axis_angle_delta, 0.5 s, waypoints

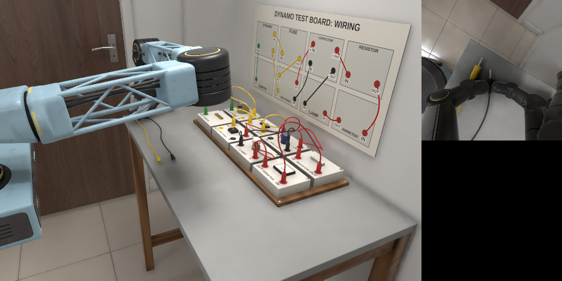R 560 513 9, -4 26 -96, 92 40 7, 4, tips 0 -18 158, 30 123 158, 0 9 160, -30 124 158. Camera 241 -652 503, 42 79 -46, 89 -46 0

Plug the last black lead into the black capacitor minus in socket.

position: 0.0 0.0 0.0; gripper: 0.0; thumb: 0.0 0.8 -0.4; index: 0.0 -1.4 1.0; middle: 0.0 -1.1 -0.6; ring: 0.0 -1.2 0.9
